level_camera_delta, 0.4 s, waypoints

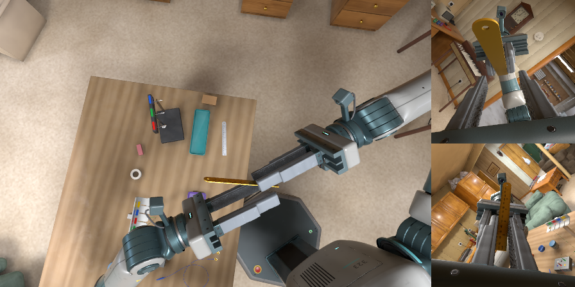R 90 475 5, -89 3 -46, -22 85 47, 17. L 100 490 -19, 91 1 42, 22 -86 -47, 52. Camera 1036, 0 99 16, 100 0 0

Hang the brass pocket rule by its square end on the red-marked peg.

R500500500500500500483 L518500507500499500500
